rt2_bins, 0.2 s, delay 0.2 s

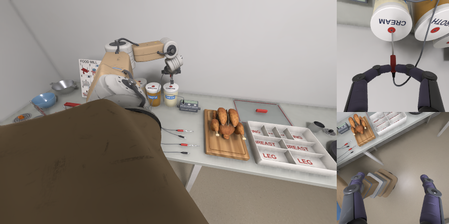R 285 -292 413, 36 38 -85, 48 -86 -18, 126, tips 0 -74 146, 0 74 147. L 354 765 257, 27 72 -64, -94 35 0, 7, tips 0 13 130, 0 -11 131. Base. Head 67 45. Camera 45 77 646, 28 65 -70, 92 -39 0

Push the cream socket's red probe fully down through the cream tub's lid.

0 128 128 128 128 128 128 0 128 128 128 128 128 128 128 128 125 129 128 128 255 128 128 128 128 128 128 128 128 128 128 128
